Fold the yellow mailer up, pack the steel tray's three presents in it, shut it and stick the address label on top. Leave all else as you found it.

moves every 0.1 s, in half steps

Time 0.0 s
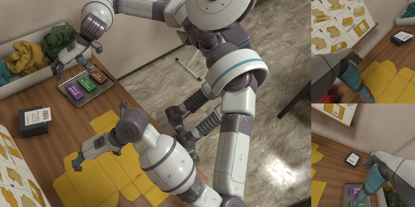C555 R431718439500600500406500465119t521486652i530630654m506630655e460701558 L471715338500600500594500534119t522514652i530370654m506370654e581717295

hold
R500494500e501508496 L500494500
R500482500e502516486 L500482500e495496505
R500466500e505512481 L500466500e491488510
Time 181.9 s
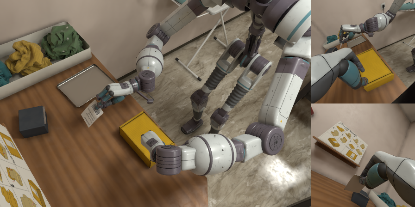C555 R465730404428555459452417473000t521549653i525564655m509555579e530744547 L524741361516598514565500424011t522464653i523420655m509446593e632712365

R610504478497488505500e535524500
R608502478497488505500e534522498
R608506478497488505500e534524496
R608502478497488505500e536522494
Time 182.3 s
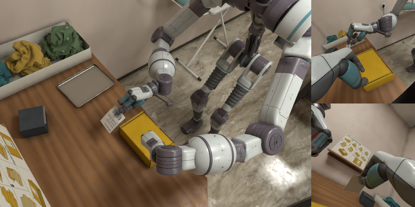C555 R489730399430552451457414472000t521549653i525564655m509555579e538749547 L524741361516598514565500424011t522464653i523420655m509446593e632712365

R608504478499488504500e536522494
R606502478497488505500e535520492
R610506478497488505500e537522490
R608502478497488505500e536520488
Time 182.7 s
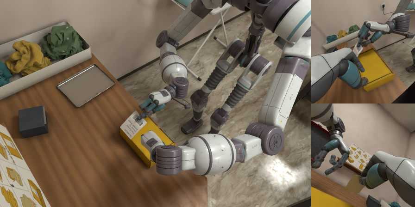C555 R512731394432548444462412470000t521549653i525564655m509555579e546754545 L524741361516598514565500424011t522464653i523420655m509446593e632712365

R585500484499490504500
R539502493
hold
R496500499
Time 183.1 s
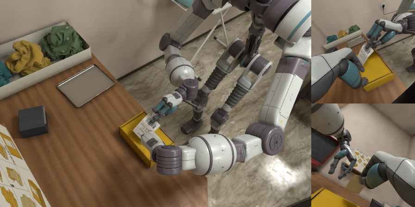C555 R523731392434547441465411469000t521549653i525564655m509555579e550756544 L524741361516598514565500424011t522464653i523420655m509446593e632712365

hold
R500500500
hold
hold
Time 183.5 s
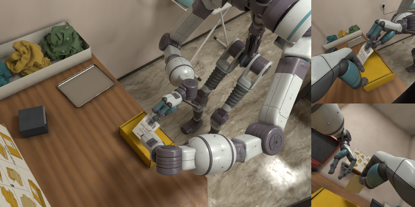C555 R523731391434547441465412469000t521549653i525564655m509555579e550756544 L524741361516598514565500424011t522464653i523420655m509446593e632712365

hold
R489518508490506491500
R480534513483512485500
R480544513481514483500t503512496m500501499
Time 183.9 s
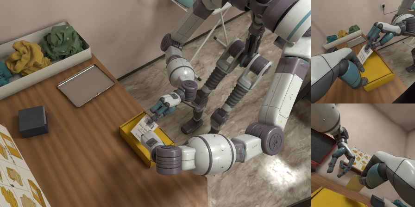C555 R521733393434547441461412474000t521549653i525564655m509555579e553757545 L524741361516598514565500424011t522464653i523420655m509446593e632712365

R482540513485512484500e531512501
R490542512496508487500e519508503
R497538509504504487500e512504502 L495502505
R505536507512502484500e512504500 L475510531
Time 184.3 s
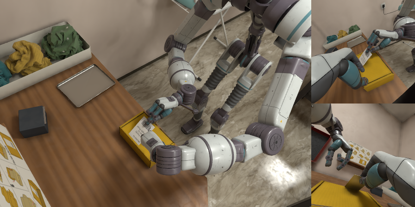C555 R519743395436551443448416483000t521549653i525564655m509556578e558759545 L524741362516598514565500424011t522464653i523420655m509446593e632712365

R507530507517502481500e510504498 L453518557500498500500
R508528509522500476500e507504493 L441526573
R505524507522500474500e502502488 L441524571
R505520505522500474500e499498482 L442526568
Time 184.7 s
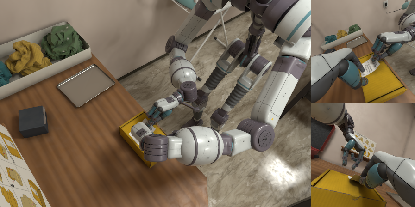C555 R520750397446568451436429472000t521549653i525564655m509556578e560760544 L513745375516598514566500425011t522464653i523420655m509446593e624715371

R505518503522500476500e496498478 L448532563500498500500
R504508501514500486500 L468542542
L488546516
L500538500
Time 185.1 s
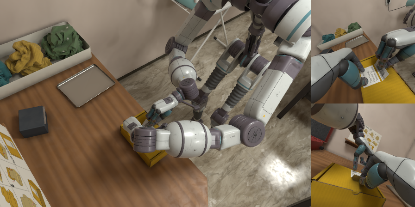C555 R522753398454578459428439465000t521549653i525564655m509556578e559760541 L505754384517598514566500425011t522464653i523420655m509446593e618717376

L502528498
L502518498
Lt498501500
R500500498 L502518500500500500500
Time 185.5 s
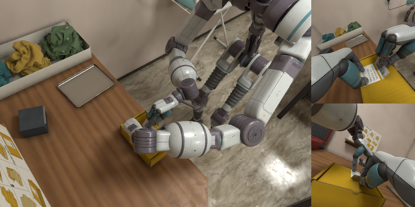C555 R522753398453578459428439465000t521549653i525564655m509556578e559760541 L505755384516598514567500425011t523464653i523420655m509446593e618718377

hold
hold
R497498496t502509497i502489496 L512498510502504500500t497501500
R495494497t501503499i501496499 L522482521502508500500i500499500
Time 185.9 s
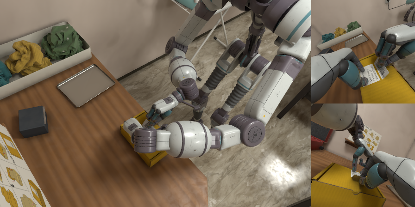C555 R522753398454578459428439466000t521549653i525564655m509556578e559760541 L506755385516598513566499425011t521464653i523420655m509446593e619718376

R493492497t500499500i500501500 L529484526
R493492497 L531500525t501500500
Rt500499500i499503501 L523522518
R498498498i499507502 L510526509
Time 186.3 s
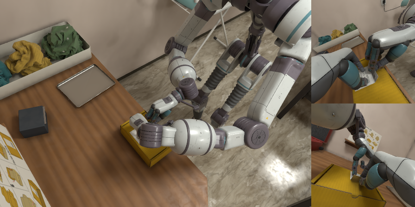C555 R521751397454578459428439465000t521546653i525563655m509556578e558760540 L512755390516598513564500423012t521465653i523419655m509446593e625722376

Rt500498499i498509501 L500518500
Rt500494499i499509499m500499504
R500500502t500492500i499508499m500498509
R503498504t501493500m500498509 Lt500498500i500502500
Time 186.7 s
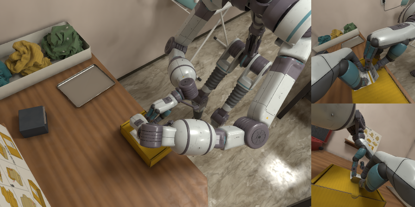C555 R520751397453578459428439465004t521539653i524572655m509555583e558760540 L512755390516598513564500423012t522465653i523420655m509446593e624722376

R505498503t501496500m500497506 Lt500494499i500506499m500500497
R507498503i500501500m500499504 Lt500492498i501508498m500501496
R509498505t501500500m500500503 Lt500493499i501506499m500500496
R509496505t502501500 Lt499501501i499495501m500500503
